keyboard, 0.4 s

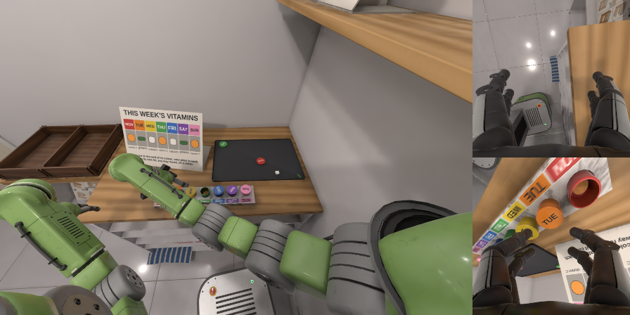R -254 597 364, 26 90 35, -81 1 58, 59, tips 18 -37 147, 18 37 147, -18 37 146, -18 -37 146. L -558 583 171, -28 96 3, 10 0 100, 126, tips 18 74 147, 18 -74 147, -18 -74 147, -18 74 147. Base. Camera 690, 0 76 65, 100 0 0

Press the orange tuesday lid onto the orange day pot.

R> a3 r3 w7 k1 q25 j1 x1
